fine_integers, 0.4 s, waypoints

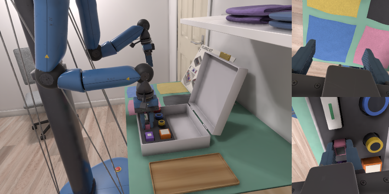R 286 -207 77, 0 0 -100, 100 1 0, 24. L 371 290 203, 10 0 -99, 0 -100 0, 94. Base. Camera 228 -870 517, 8 90 -43, 99 -12 -6
28605,-20731,7676,-22154,-22269,-62,2367,37091,28966,20263,31358,-48,1632,9400,0,0,0

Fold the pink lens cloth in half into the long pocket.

28629,-20733,7831,-22154,-22272,-73,4015,37081,28867,20138,31354,-185,1629,5400,2,3,2
